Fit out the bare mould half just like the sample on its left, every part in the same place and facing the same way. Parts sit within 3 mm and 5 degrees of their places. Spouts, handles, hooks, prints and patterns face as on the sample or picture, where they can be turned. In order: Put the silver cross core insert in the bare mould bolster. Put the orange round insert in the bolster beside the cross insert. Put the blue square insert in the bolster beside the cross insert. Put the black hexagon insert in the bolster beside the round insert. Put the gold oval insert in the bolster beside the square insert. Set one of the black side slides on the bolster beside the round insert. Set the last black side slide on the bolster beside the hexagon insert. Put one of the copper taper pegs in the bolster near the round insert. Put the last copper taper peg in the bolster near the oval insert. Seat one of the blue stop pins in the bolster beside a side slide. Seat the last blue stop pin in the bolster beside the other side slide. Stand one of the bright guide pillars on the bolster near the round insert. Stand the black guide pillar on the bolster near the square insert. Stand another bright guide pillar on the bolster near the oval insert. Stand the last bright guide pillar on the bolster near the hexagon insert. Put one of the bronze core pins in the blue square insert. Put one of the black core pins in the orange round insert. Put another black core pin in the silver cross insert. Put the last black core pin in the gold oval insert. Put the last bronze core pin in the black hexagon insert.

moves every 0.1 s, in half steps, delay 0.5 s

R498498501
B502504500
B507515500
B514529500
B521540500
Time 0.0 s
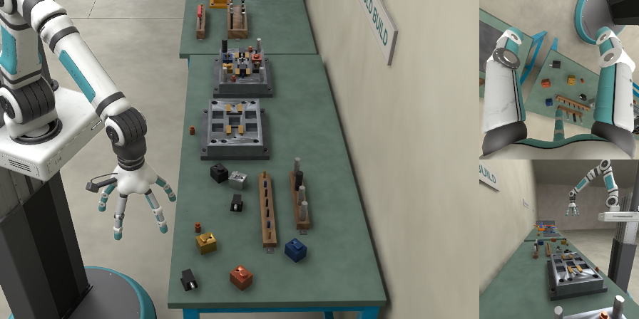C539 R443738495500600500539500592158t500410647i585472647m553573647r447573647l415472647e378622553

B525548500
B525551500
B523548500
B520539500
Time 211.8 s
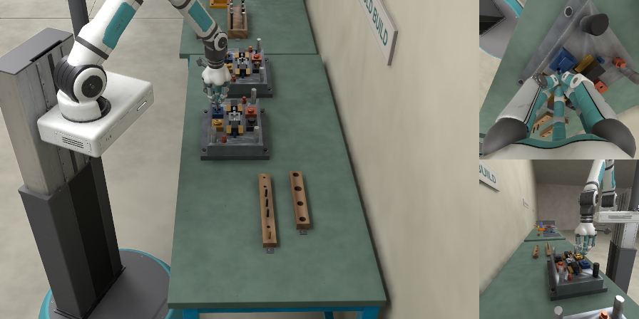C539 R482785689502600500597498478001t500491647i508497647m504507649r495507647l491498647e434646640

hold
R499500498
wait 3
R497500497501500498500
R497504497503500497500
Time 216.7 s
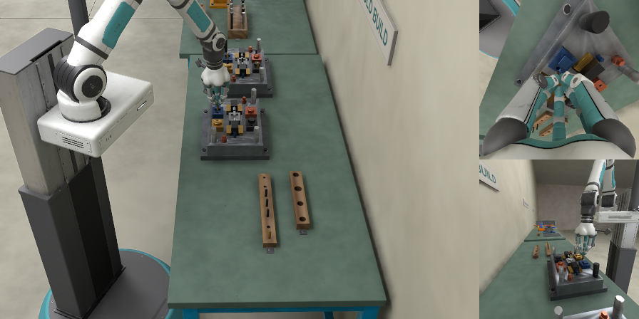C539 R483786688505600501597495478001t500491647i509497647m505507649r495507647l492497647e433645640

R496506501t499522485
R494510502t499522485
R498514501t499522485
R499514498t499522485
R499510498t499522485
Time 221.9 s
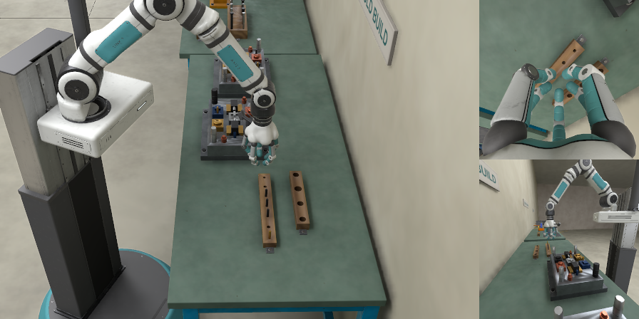C539 R523788600500600501598500478027t500479646i521493646m512517647r487518647l479494646e455649597

R496506499
hold
hold
R498512501t500501500m499498500r501498500l501500500
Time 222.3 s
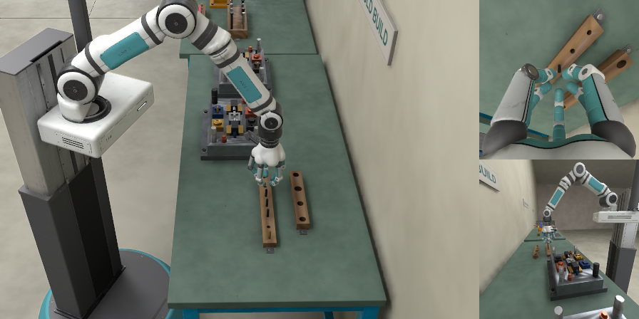C539 R526800593499600500598501478027t500479646i521493646m512517647r487518647l479494646e463658594

R498526501t500505500i496501500m497496500r503496500l505501500
R498530499m497496500r503496500
R498526499t500505500i496501500m497495500r503496500l505501500
R498520499t500505500i496502500m497495500r503495500l505502500
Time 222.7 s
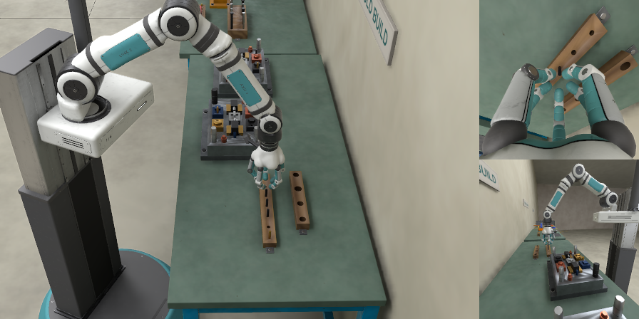C539 R526801593500600500598500478027t500479646i521493646m512517647r487518647l479494646e463659594

R496514499t500504500i496502500m497495500r503495500l505502500
R498506499t500505500i496502500m496495499r504495499l505502500
Rt500505500i495501500m496495499r504495499l505502499
Rt500505500i495501500m496495501r504495500l506502500
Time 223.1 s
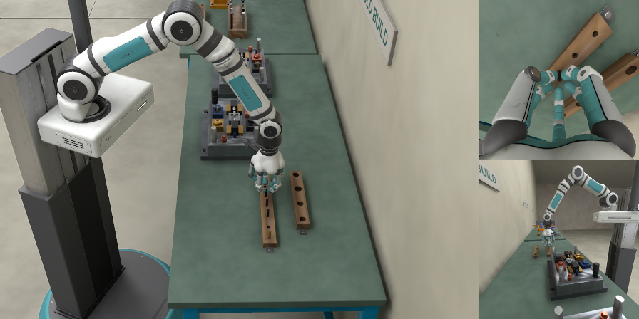C539 R526807593500600500598500478017t500484646i517494646m510513647r490514647l484494647e466663594

Rt500500499i495502500m499498500r501499500l506502500
Rt500500499i494502499m500499498r500500499l501500499
Ri492503500
Rt500505498i493502496m493491495r505493496l509503495
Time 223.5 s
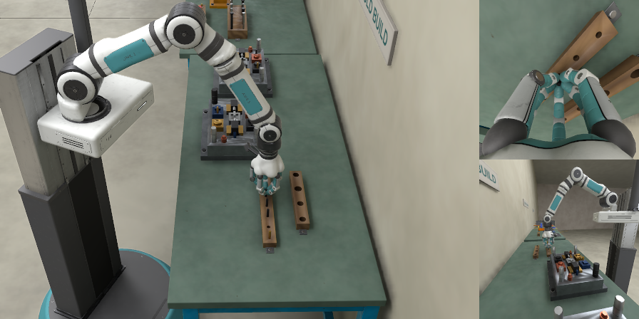C539 R526810593500600500598500478006t500489647i513496647m506509647r493509647l489496647e466664594

Rt500513493i484505488m487483488r512483488l521507488
Rt500516490i479507482m484479484r515479484l526509483
Ri479507484r514481485
R498496499m484481484r513482485
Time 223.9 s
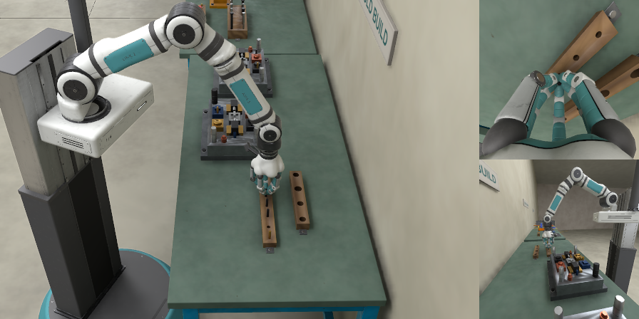C539 R526810593500600500598500478006t500489647i510497649m507509648r493509647l490496648e466664594

R498484499
R496468499
R496444501
R497422505
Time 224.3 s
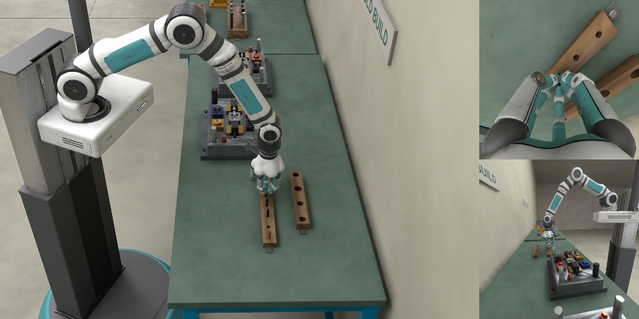C539 R526810593500600500598500478002t500490646i509497647m506507648r495507647l492497648e466664594

R498406515
R493400527
R493404546t500516490i477507483m483480483r514481484l525509482
R490418565500500500500t500518489i475508481m482478480r516479481l527510479
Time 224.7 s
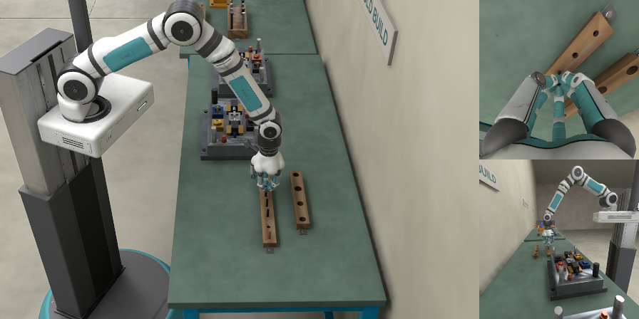C539 R526803593500600500598500478002t500490646i509497647m506507648r495507647l492497648e464660594

R487444585t500520487i472509478m480476477r517477478l530511476
R485468598t500520486i471509477m480475476r518476477l531511475
R485486606i471509476m480475475
R486494608
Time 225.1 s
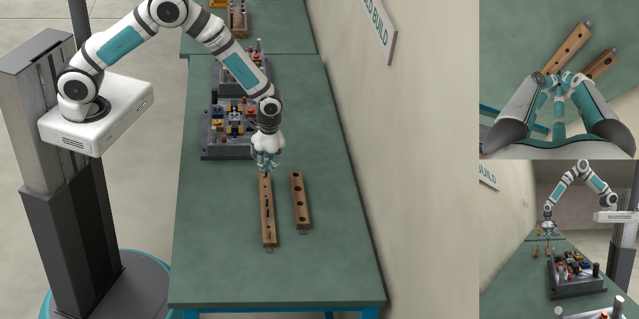C539 R526783599500600500598500478002t500490646i509497647m505507648r495507647l492497648e454647597

R483498607
R483498607
R484498609
R484498609
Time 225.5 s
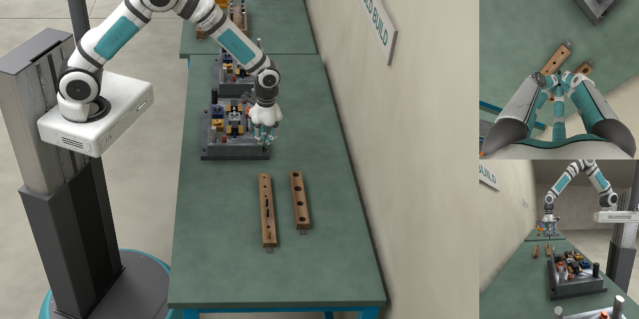C539 R523775620500600500598500478001t500491646i509497647m505507648r495507647l492497647e449643606

R483498607
R485496606
R483498607
R484498609
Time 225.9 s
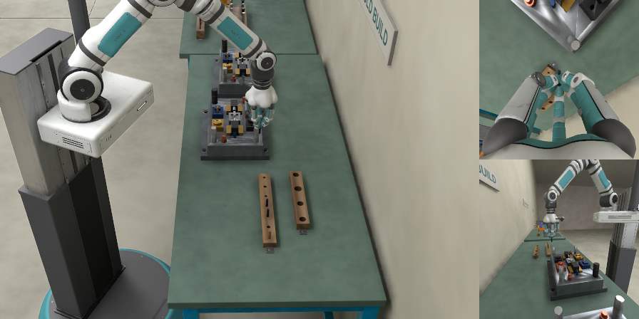C539 R520775644500600499598500478001t500491646i509497647m505507648r495507647l492497647e448645617

R484498609
R485500606
R486518594
R488536579
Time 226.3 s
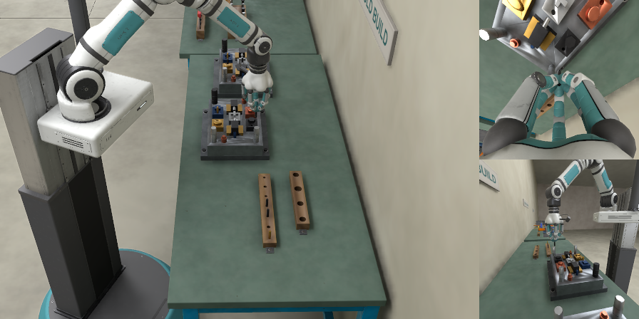C539 R518775667500600499598500478001t500491646i509497647m505507648r495507647l492497647e447649628

R491544548
R495540518
R498522501
hold
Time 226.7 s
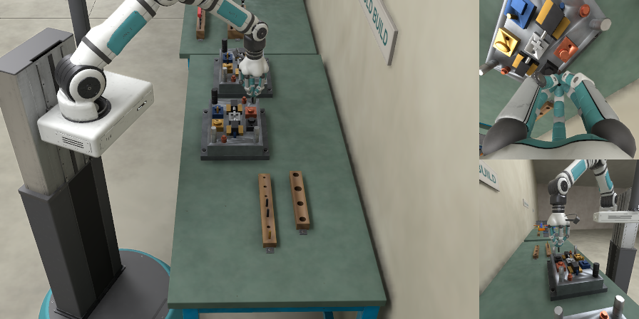C539 R515777690500600499598500478001t500491646i509497647m505507648r495507647l492497647e447657639

hold
hold
R498504499499500496500m479476476r517475477l530512475
R498510499496500495500
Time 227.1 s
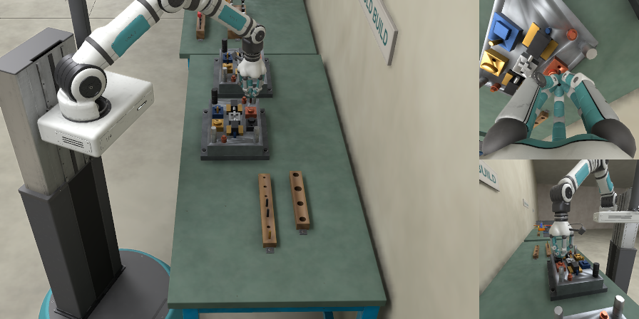C539 R514785697500600500598500478001t500491646i509497647m505507648r495507647l492497647e449664644

R498514499
R498514499499500498500
R497512497
R497510497
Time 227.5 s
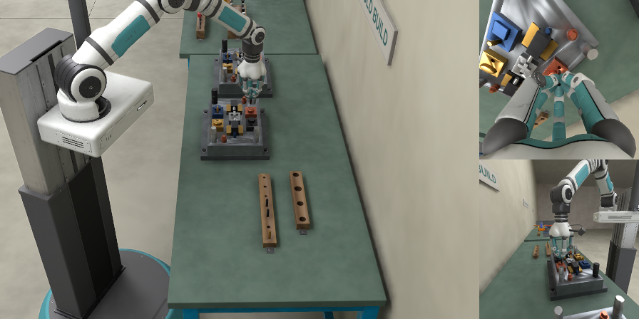C539 R514785697501600500598499478001t500491646i509497647m505507648r495507647l492497647e449664644

R498510499
R498510501
hold
hold
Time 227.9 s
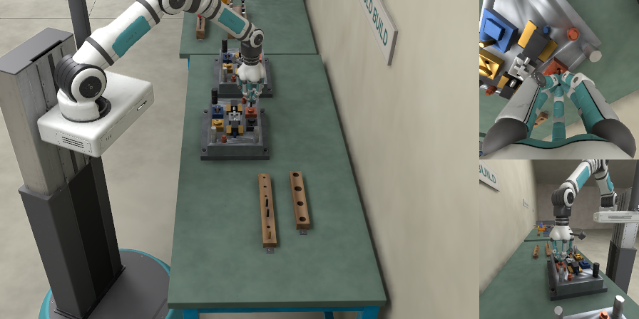C539 R514789697502600498597497478001t500491646i509497647m505507648r495507647l492497647e449665645

hold
R497508497
R495520497
R495526497
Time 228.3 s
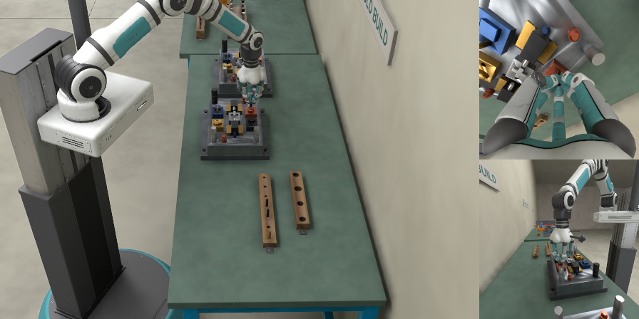C539 R514791697503600498597497478001t500491646i509497647m505507648r495507647l492497647e450667645

R497524497
R497516497
hold
hold
hold
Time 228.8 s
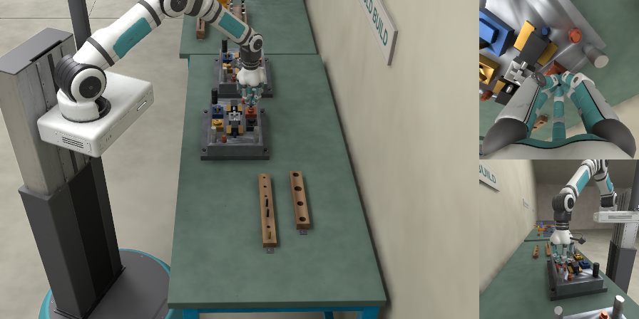C539 R514794697503600498597497478001t500491646i509497647m505507648r495507647l492497647e450668646

hold
hold
R497506497t499512492i482506487m487484487r512484487l520507486
R498500499t500502499i497501498m498497498r502497498l504501498
R498498499t500499500i501500500m500501500r500501500l499500500
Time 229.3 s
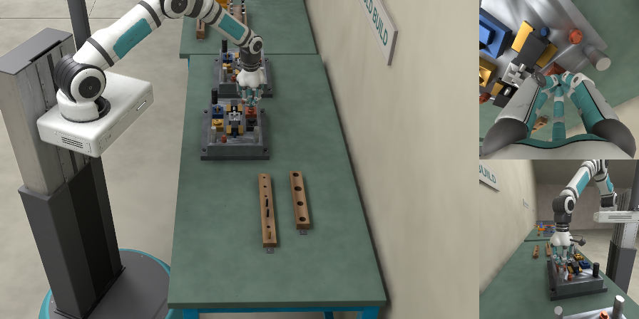C539 R514794697503600499597497478001t500491646i509497647m505507648r495507647l492498647e450669646

Rr499500500
Rt500500499i500500499m500500499r500500499l500500499
R497496497t500500499i500500499m500500499r499500499l500500499
R497482497t500496499i503499499m502503499r498503499l497499499
R500464494t500491500i507498499m506508498r495507499l491497499
R502448470t500488500i511496499m508510498r494509500l489497499
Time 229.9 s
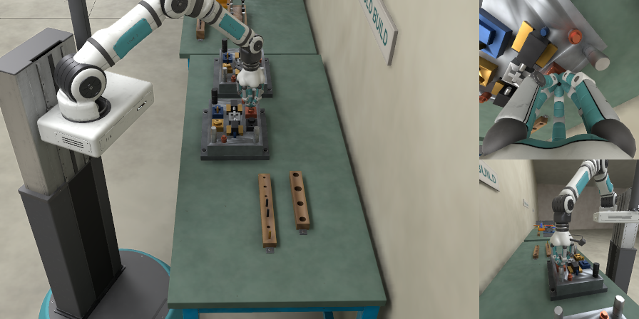C539 R514794697503600498597497478005t500489647i511496647m506509649r494508648l490497648e450669646

R503444441t500493501i508497501m505507500l492497500
R506458415t500498501i504499501m502503501
R509480397
R510494393
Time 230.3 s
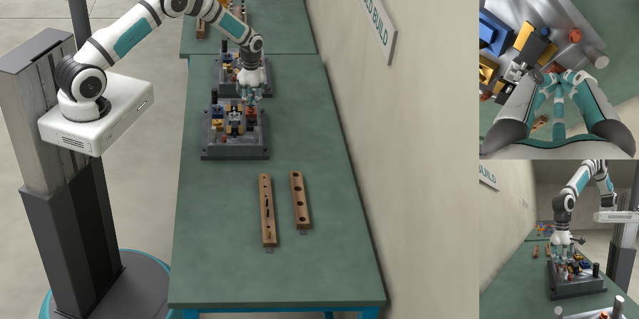C539 R514791697503600498598497478013t500485646i514496646m508512647r492511646l487496647e449666645

R510498393
R510498393
R508498391501500502500
R508498391
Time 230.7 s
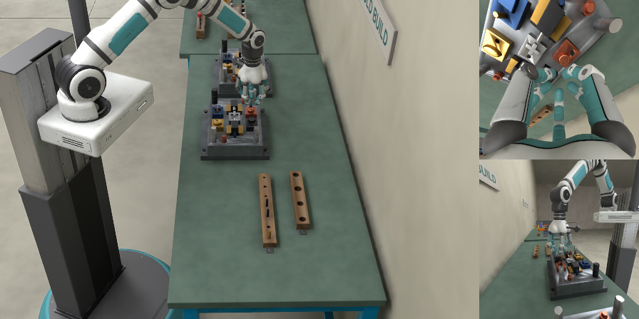C539 R516783680503600499597497478028t500478647i521493647m513518647r487518647l480493647e448655636

R510498391
R510498393
R508498393
R508498393
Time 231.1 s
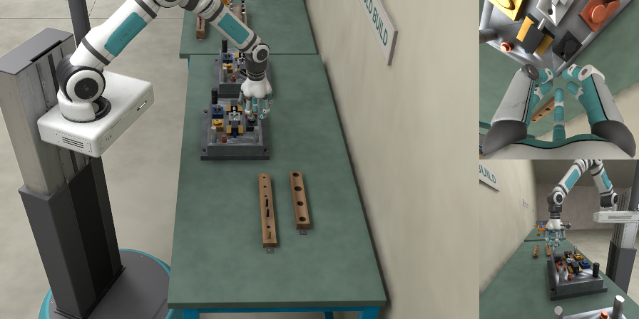C539 R518783657502600499598498478028t500478647i521493647m513518647r487518647l479493647e450650624

R510498393501502502500
R508498391
R510498391
R508498393
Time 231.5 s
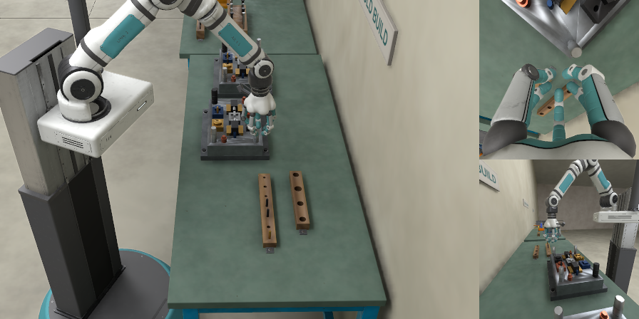C539 R521783633502600500598498478028t500478647i521493647m513518647r487518647l479493647e451647613

R509500395
R509516397
R507536404
R506560427
